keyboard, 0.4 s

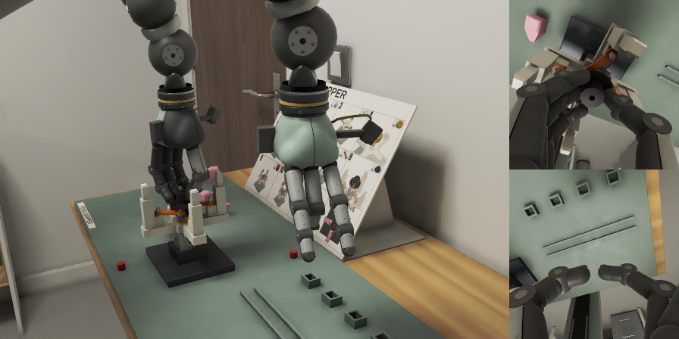R 53 296 654, 0 100 0, 18 0 -98, 8, tips 0 -13 129, 23 103 129, 0 12 131, -23 101 130. L -133 334 882, 0 100 0, 74 0 -67, 21, tips 0 18 145, 23 -14 146, 0 -21 147, -23 -13 146. Base. Camera 479, -1 32 95, 100 4 0

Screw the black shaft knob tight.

L> a3 s1 e49 x15 thumb 0 3 0
